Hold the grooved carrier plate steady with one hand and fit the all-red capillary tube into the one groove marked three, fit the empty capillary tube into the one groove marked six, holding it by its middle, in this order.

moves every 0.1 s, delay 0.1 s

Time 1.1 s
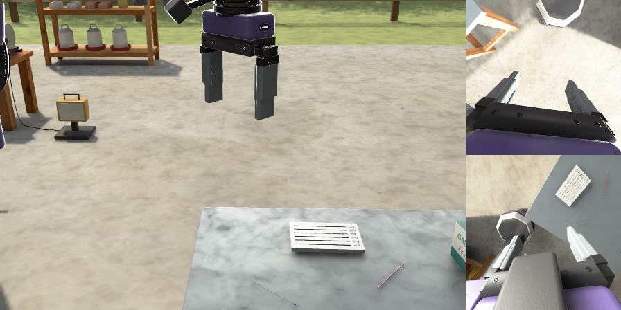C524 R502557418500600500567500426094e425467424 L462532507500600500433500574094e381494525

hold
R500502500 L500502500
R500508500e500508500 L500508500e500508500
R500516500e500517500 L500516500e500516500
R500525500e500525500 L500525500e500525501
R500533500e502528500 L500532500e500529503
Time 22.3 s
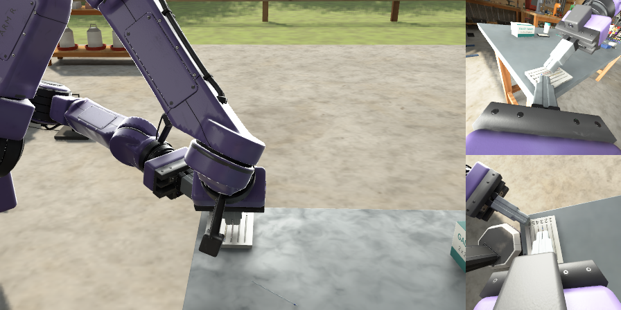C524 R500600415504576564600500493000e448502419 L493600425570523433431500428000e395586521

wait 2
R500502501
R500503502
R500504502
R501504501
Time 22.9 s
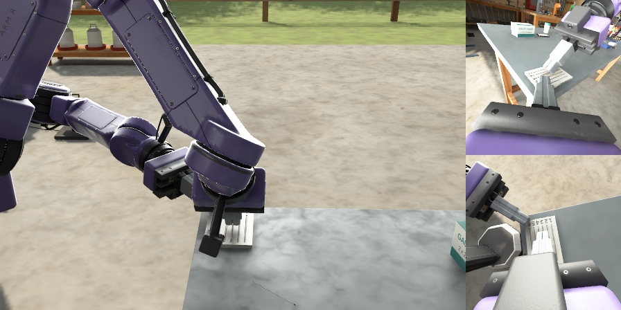C524 R499600416504576564600500493000e448502419 L493600425570523433431500428000e395586521

R501504500
R501503500
R500500500
hold
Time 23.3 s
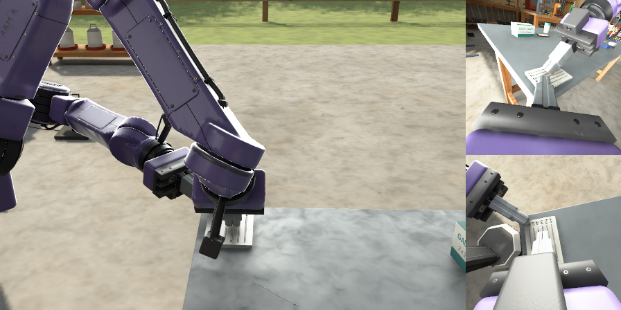C524 R500601416504576564600500493000e449503419 L493600425570523433431501428000e395586521

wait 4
R501500500
hold
hold
hold
R501500500
R502500500
hold
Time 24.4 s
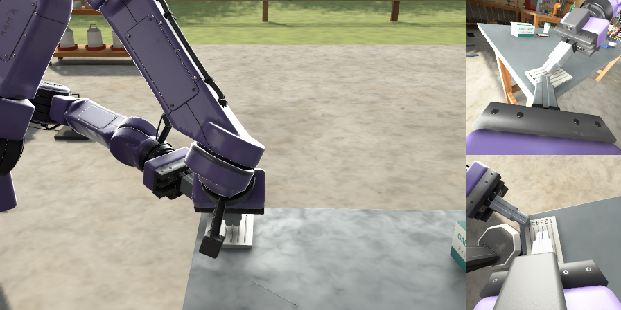C524 R500601416504576564600500493000e448503419 L493600425570523433431500428000e395586521

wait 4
R500501500
hold
R499501499
hold
hold
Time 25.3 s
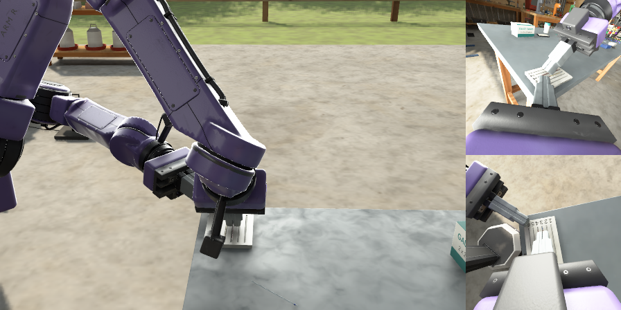C524 R500601416504576564600500493000e449503419 L493600425570523433431500428000e395586521

hold
hold
R501500500500501500510
hold
hold
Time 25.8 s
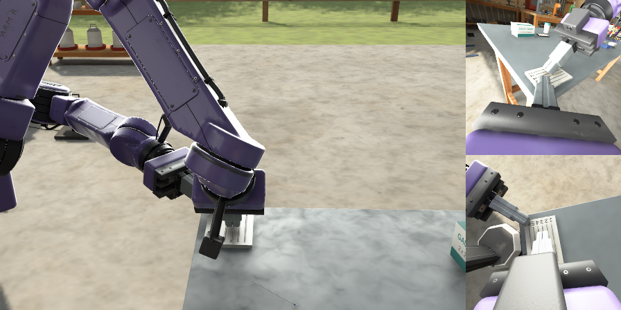C524 R500601416504576564600500493002e448503419 L493600425570523433431500428000e395586521

R501500500500500500500
hold
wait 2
R500490494
R500481486499498500500
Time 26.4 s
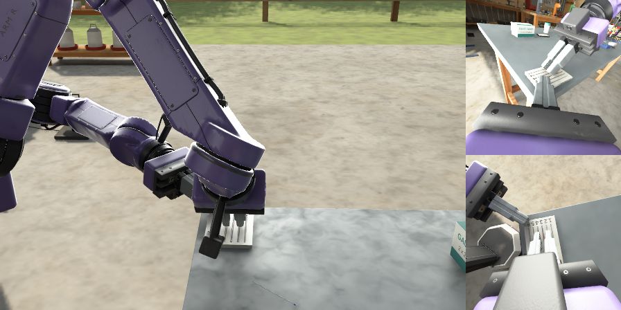C524 R500601416505576564600500493010e448503419 L493600425570523433431500428000e395586521

R503475476498493500500
R506476469496487499500e503500488
R509484467496482500500e512505485
R511491467496479500526e518510484
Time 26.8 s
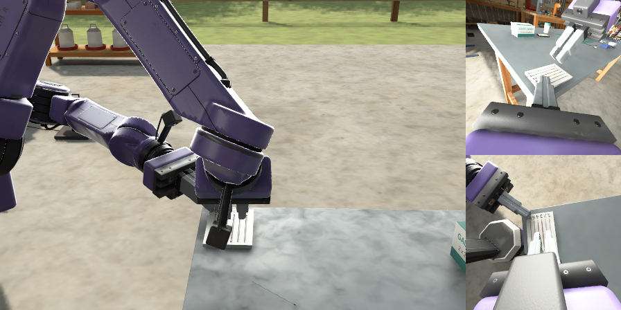C524 R501593407499578562600499503010e448502415 L493600425570523433431501428000e395586521

R511497469496478500500
R512499470497478500500
R512500470498478500500
R512500470499477500500
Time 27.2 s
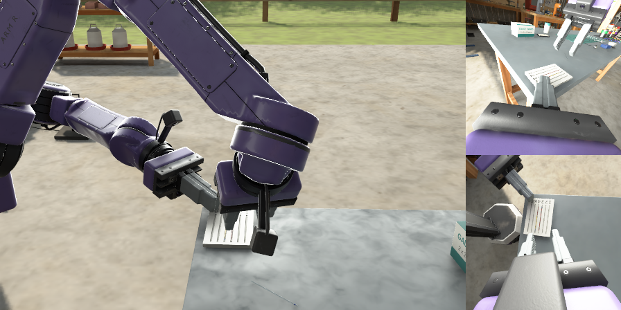C524 R504592399486580558597500524036e453505410 L493600425570523433431500428000e395586521

R512500470499477501500
R512499470500477501500e521520477
R512499469501478502500e521522476
R512499469502478502500e521524475
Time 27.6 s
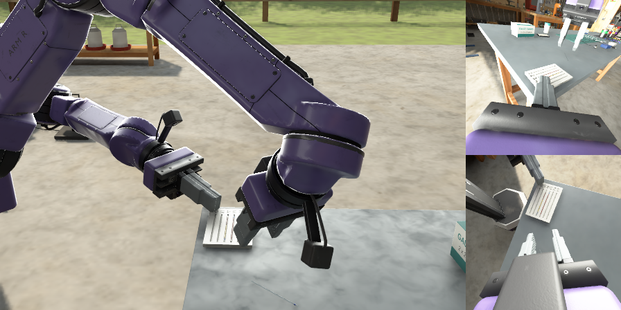C524 R507591389471580552588501548036e459510402 L493600425570523433431500428000e395586521

R512499469503478502500
R512500470503478502500
R510500475503483502500
R507500481502488502500
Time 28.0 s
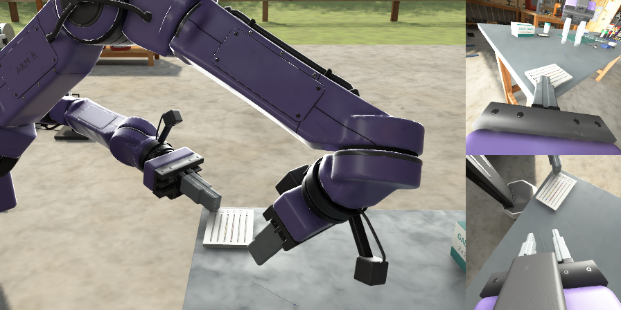C524 R511591379457578546574501568036e465518394 L493600425570523433431500428000e395586521

R504500489502493501500
hold
hold
hold
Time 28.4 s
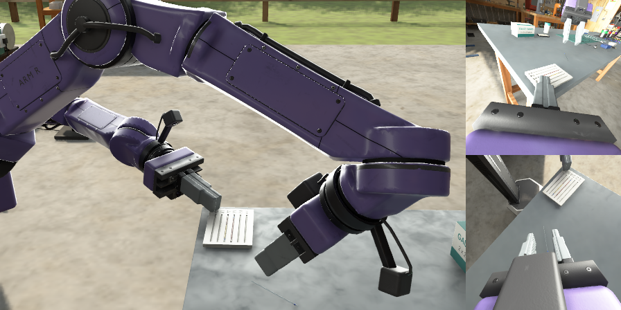C524 R512591375453577544568500573036e468523389 L493600425570523433431500428000e395586521

hold
R499507501500500500473
R498514502
R496523504500499500500
R495528505
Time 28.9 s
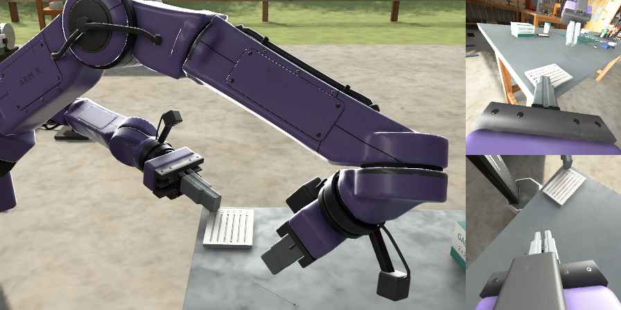C524 R512593376453577544568500574008e468523389 L493600425570523433431500428000e395586521

R496525505
R497519504e505504508
R499511502
hold
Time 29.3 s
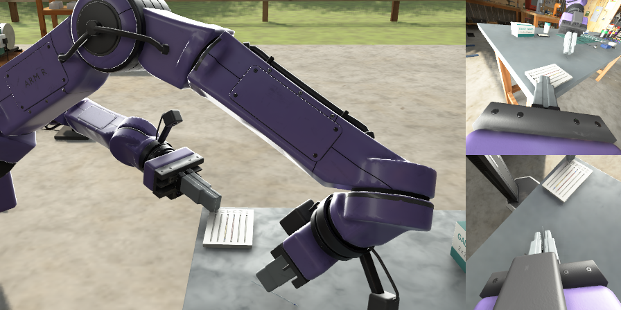C524 R510601377452576543567500574008e470525391 L493600425570523433431500428000e395586521

hold
R500501500
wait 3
R500501501
R500502501
R499503501500499500500
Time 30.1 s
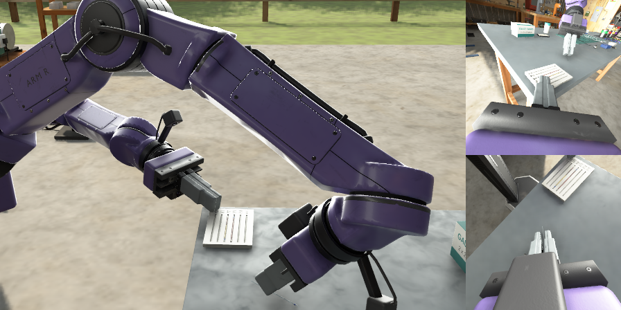C524 R510602377453577543567500574008e470525392 L493600425570523433431500428000e395586521

hold
R500503501
R500503500
R501504500
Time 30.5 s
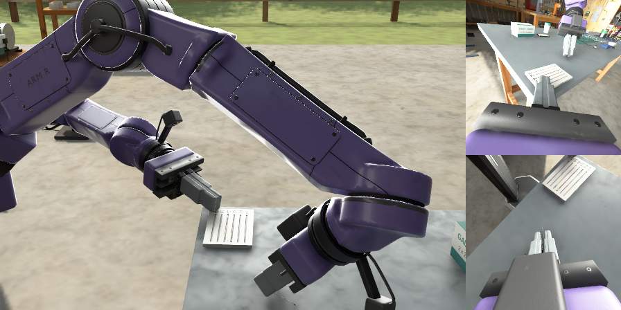C524 R510602378452577543567500575008e470525392 L493600425570523433431500428000e395586521

R500504500
R500500500
hold
hold
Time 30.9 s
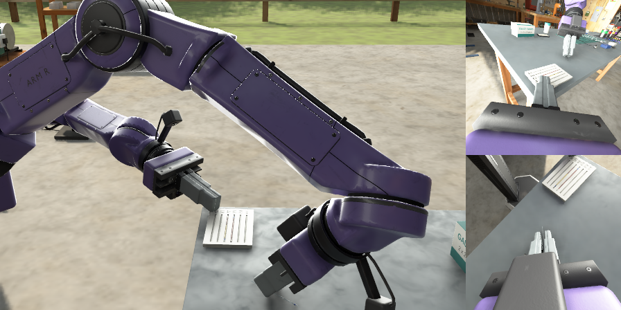C524 R510603378452577543566500575008e470525392 L493600425570523433431500428000e395586521

hold
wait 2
R501504500
R501506500
R501507500
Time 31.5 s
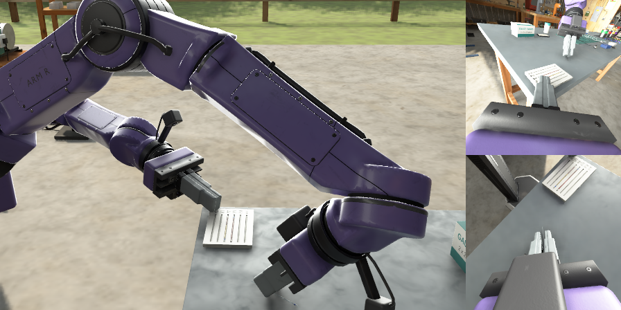C524 R510603378452577543566500575008e470525392 L493600425570523433431500428000e395586521

hold
hold
L502505499
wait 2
R501507500500500500497 L502506500
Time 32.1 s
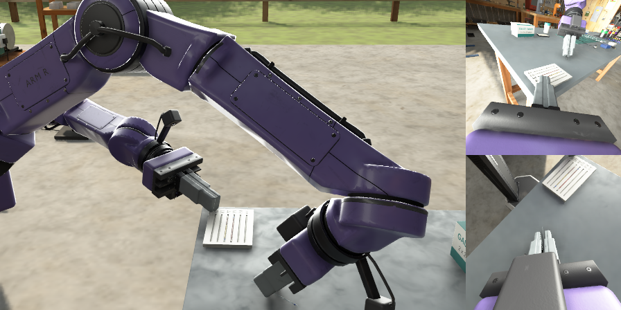C524 R510603378452577543566500575008e471526392 L493600425570523433431501428000e395586521

L502505500
hold
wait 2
R501507500500501501496
hold
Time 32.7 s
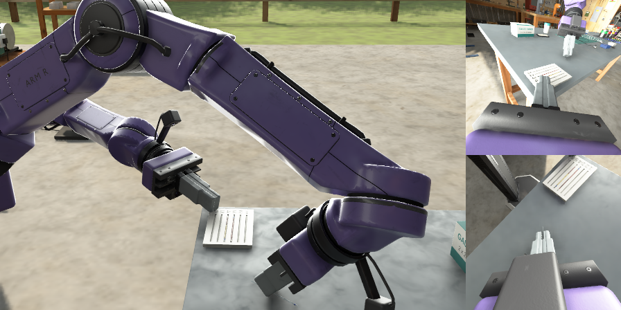C524 R510603378452577543566500575004e470526392 L493600425570523433431501428000e395586521

hold
L502506500
hold
L502505500
R501504501
R501491501
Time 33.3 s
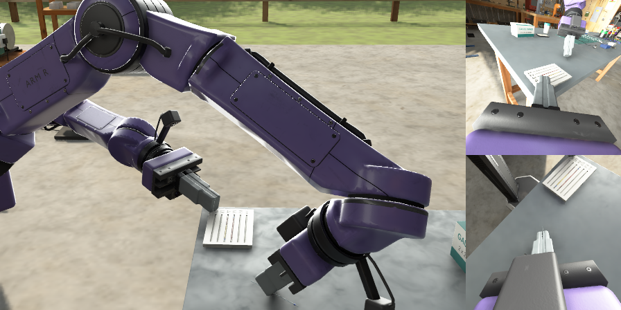C524 R510603378452576543566500575000e471526392 L493600425571523433431501428000e395587521

R500476504499502500500
R495468511498508498500 L502506501
R489469520496514497500e477465521 L500505502
R484480527496520497500e475464528 L500504502
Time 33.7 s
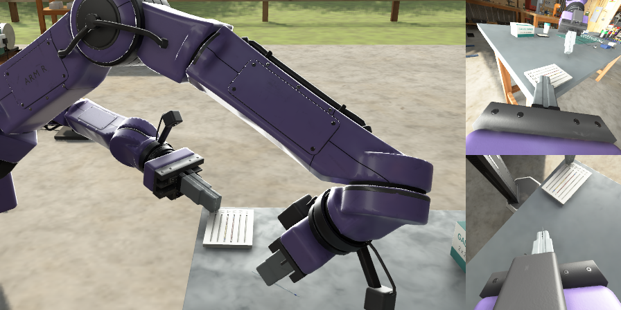C524 R510598379453577543568500573000e468522392 L493600425570523433431500428000e395586521

R484490530496523498500e476468531
R484497531497524498500e476472529
R483500531498525498500e475475528
R483500530499525498500e475477526
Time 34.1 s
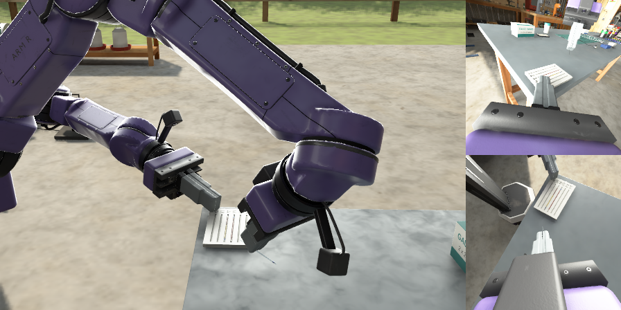C524 R505593388466580549583501556000e460511402 L493600425570523433431500428000e395586521

R483500530500525499500e475480526
R483500530501524500500e477484529
R483500530502524500500e479488532
R483500530503524500500e478489530 L500505501
